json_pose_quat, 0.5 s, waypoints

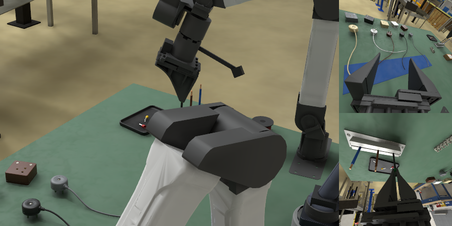R 366 -250 106, 32 14 -94, -32 95 3, 6. L 315 379 112, 74 -59 -32, -56 -80 19, 75. Camera -34 875 679, 32 -83 -46, -93 -38 4
{"right": {"position": [0.366, -0.250, 0.106], "rotation": [0.172, -0.159, 0.971, 0.045], "gripper": 0.006}, "left": {"position": [0.315, 0.379, 0.112], "rotation": [0.249, 0.790, -0.191, 0.526], "gripper": 0.075}}

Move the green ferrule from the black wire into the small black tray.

{"right": {"position": [0.366, -0.251, 0.135], "rotation": [0.171, -0.164, 0.971, 0.044], "gripper": 0.002}}
